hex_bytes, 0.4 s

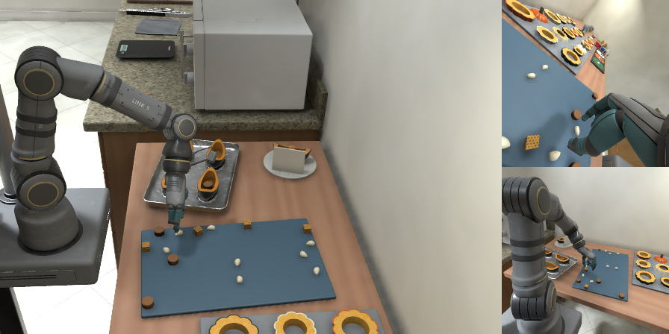R -128 806 915, 0 100 1, -10 1 -100, 22, tips 13 15 104, 13 63 106, 5 37 62. Base. Camera 1746, 3 58 82, 100 -5 0

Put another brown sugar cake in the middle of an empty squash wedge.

7959FB8B1800800800BA0800800800800800800800800800800800800
